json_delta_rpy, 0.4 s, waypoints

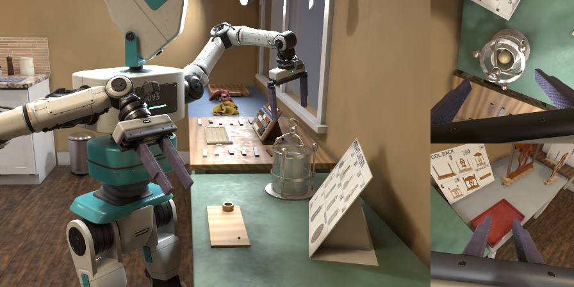R 562 -292 342, 76 -6 -64, -7 -100 0, 42. L 286 540 341, -4 25 -97, -31 -92 -22, 128. Base. Camera 1220 -905 682, -65 71 -27, 74 67 1

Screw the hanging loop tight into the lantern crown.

{"right": {"position": {"x": 0.2, "y": 0.0, "z": -0.2}}, "left": {"position": {"x": 1.9, "y": -16.0, "z": 5.1}, "rotation": {"roll": 1.5, "pitch": -12.5, "yaw": 39.7}}}
